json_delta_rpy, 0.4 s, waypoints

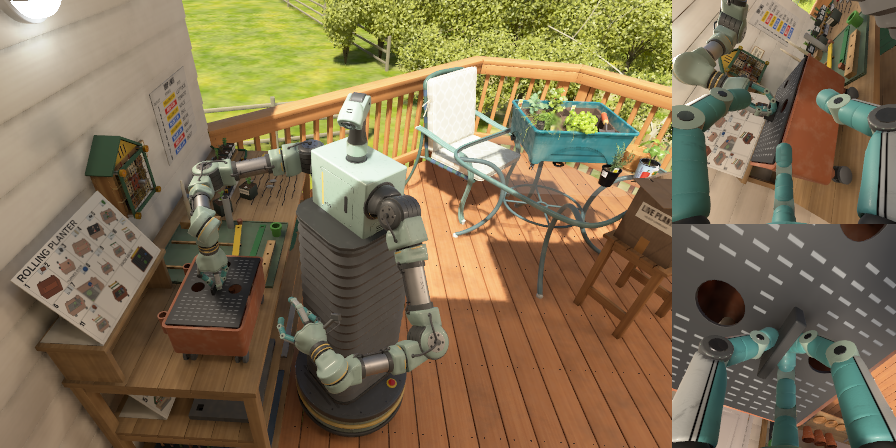R 506 -123 1036, 2 -1 -100, -75 67 -2, 4, tips 0 -14 146, 5 6 144, -6 6 143. L 390 156 1076, -11 -99 0, -86 10 -50, 67, tips 0 42 146, 36 -21 147, -36 -21 146. Base. Camera 779 832 1999, -50 -61 -61, -78 62 1

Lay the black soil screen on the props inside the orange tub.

{"right": {"position": {"x": 0.0, "y": 0.0, "z": -35.0}, "rotation": {"roll": 0.1, "pitch": 1.1, "yaw": 0.0}, "grip": 0.14, "thumb": {"thumb_x": 0.0, "thumb_y": 25.0, "thumb_z": -15.9}, "index": {"index_x": -24.7, "index_y": -17.6, "index_z": -22.9}, "middle": {"middle_x": 22.8, "middle_y": -16.5, "middle_z": -20.9}}, "left": {"position": {"x": 0.3, "y": -0.8, "z": 0.0}, "rotation": {"roll": 0.1, "pitch": -0.5, "yaw": -0.3}, "index": {"index_x": -1.0, "index_y": 0.4, "index_z": -0.4}, "middle": {"middle_x": -0.3, "middle_y": -0.1, "middle_z": 0.0}}, "base": {"forward": -0.2, "left": -0.5, "turn_left": 0.0}}
